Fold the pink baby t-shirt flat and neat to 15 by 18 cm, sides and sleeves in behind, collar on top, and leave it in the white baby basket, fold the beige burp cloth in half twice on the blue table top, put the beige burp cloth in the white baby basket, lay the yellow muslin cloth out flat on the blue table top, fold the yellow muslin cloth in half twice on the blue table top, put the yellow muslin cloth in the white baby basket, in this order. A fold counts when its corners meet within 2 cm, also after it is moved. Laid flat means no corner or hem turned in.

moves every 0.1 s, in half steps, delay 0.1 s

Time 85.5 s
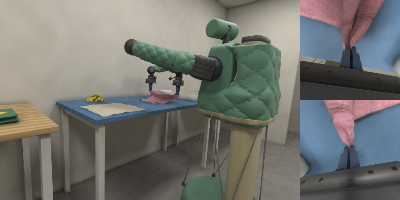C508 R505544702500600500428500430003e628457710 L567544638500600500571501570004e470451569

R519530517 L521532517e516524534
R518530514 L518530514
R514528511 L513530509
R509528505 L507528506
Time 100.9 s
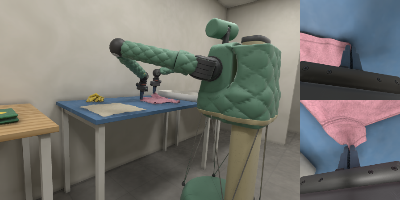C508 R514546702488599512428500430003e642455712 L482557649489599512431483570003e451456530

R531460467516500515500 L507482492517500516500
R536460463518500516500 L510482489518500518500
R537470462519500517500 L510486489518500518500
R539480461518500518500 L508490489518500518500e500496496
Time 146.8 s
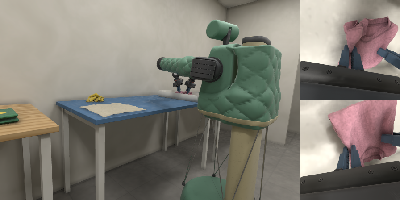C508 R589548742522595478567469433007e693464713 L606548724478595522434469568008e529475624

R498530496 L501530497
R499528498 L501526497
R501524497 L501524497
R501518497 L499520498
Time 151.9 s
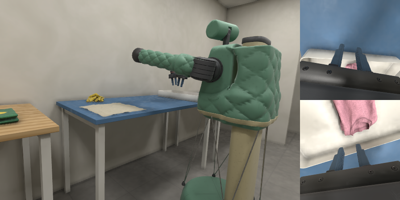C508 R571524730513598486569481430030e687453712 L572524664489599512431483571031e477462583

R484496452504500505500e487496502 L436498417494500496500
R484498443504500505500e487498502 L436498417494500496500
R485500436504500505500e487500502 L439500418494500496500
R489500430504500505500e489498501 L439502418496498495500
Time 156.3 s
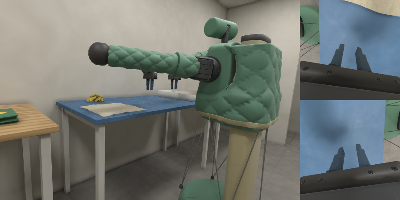C508 R554529632500600499570499429030e654440695 L499529573500600500430500572031e436476461

B491549500
B490554500
B490556500
B490559500
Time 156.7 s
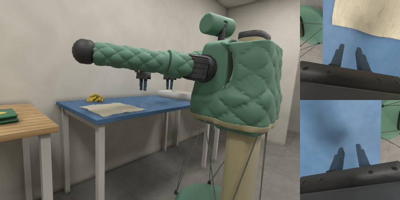C508 R541529613500600499570499429030e641440676 L486529554500600500431500572031e422476442

B489560500
B489562500
B489563500
B489563500
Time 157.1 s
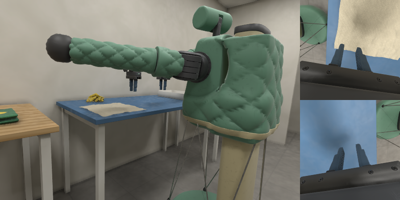C508 R525529591500600499570499429030e625440654 L470529532500600500431500572031e406476420

B489560500
B489559500
B490555500
B490552500
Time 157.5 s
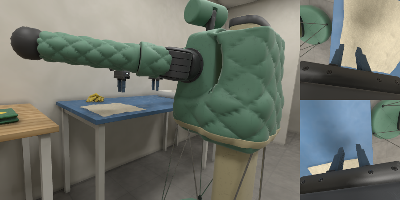C508 R507529567500600500570499429030e609440632 L453529508500600500431500572031e391476399

B492546500
B493542500
B493536500
B494530500
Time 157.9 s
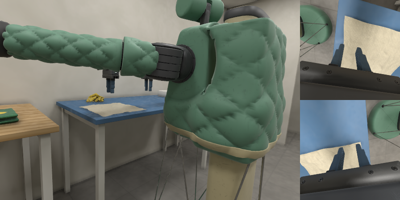C508 R496529551500600500570499429030e599440617 L441529492500600500431500572031e380476384

B496524500
B497517500
B498510500
hold
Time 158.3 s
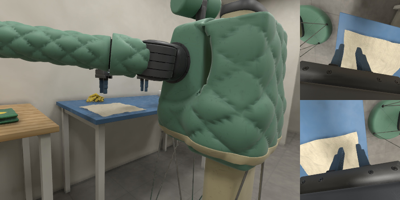C508 R491529544500600500570499429030e594440610 L437529486500600500431500572031e375476377

hold
R504508500 L504506500
R505520496 L504520498
R504534494 L503536496
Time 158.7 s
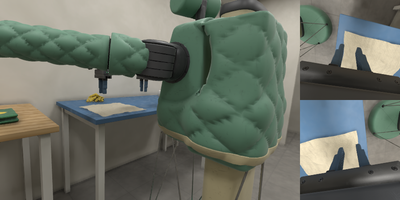C508 R492531545500600499570499429030e593441611 L437530486500600500431500572031e375478377

R506548493500500500497 L503548496500500500497
R506558495e477530509 L505558497
R508564494e476530509 L508564498
R509566496e476534509 L508564498
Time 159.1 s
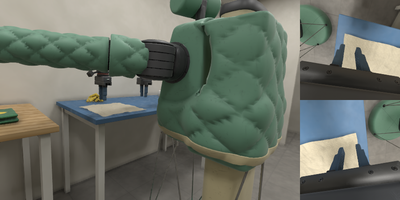C508 R492542543501600499570499429027e589447612 L437542485500600500431500572028e374484377

R509560496 L506560499
R506550495501500502500 L506550499
R505538496 L504536498501498502500e499514507
R505526497 L504526498
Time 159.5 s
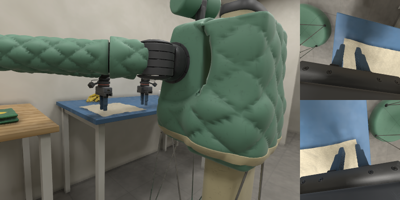C508 R494556543500600500570500429027e586453614 L438556485500600500430500572028e374489378

R504518500 L504516498500500500500
R503516501 L502514499
R500512500 L501512502
R502510499 L503510501
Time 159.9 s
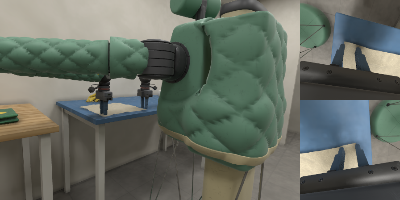C508 R494560543500600500570500429027e585455615 L438560485500600500430500572028e374491378

R502508499 L502508499
R502506499 L502504499
L502502499
hold
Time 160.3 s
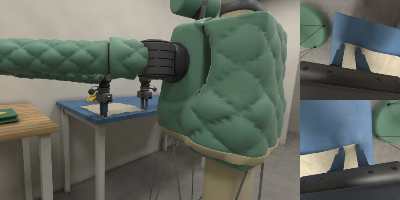C508 R494561543500600500570500429027e584456615 L438561485500600500430500572028e374491378

hold
R501502502500500500495 L501500502500500500495
R499502503500500500490 L499500503500500500490
R499502503 L497500504
R499502503500500500496 L497500504500500500490
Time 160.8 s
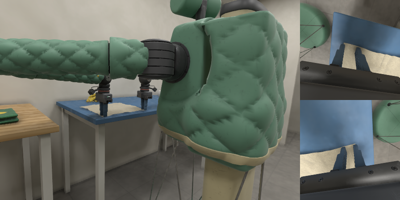C508 R493561543500600500570500429018e584456615 L438561485500600500430500572019e374492379

R497502504 L500500504500500500496
R497502504500500500495 L498500505500500500491
R498502505 L497500504
R500502504500500500497 L499500503500500500497
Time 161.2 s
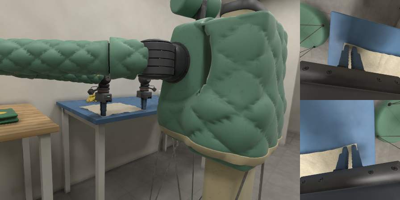C508 R493561544500600500570500429010e584457615 L437561486500600500430500572008e374492379

R497502504 L499500503
R497502504 L499500503500500500507
hold
hold
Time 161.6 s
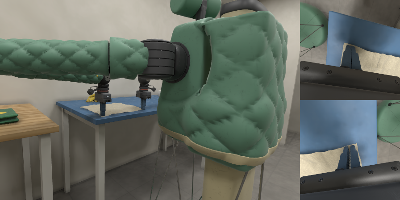C508 R492561544500600500570500429004e584457615 L437561487500600500430500571004e374492379

R503502501500500500495 L503500501501500502495
L501500502
hold
R501502502
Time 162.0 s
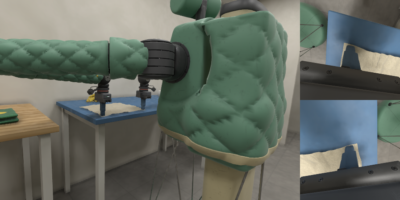C508 R492561544500600500570500429000e584457615 L436561487500600500430500571000e374492379

hold
hold
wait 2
R502496499 L503494501
R503490501e496492497 L501488502
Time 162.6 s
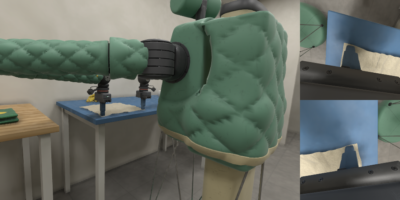C508 R492561545500600500570500429000e584457615 L436561487500600500430500571000e374492379

R503484501 L501482502
R500480500500500500515 L500480500500500500515
R497486504 L499486503
R496494506500502500540 L497494508500500500540
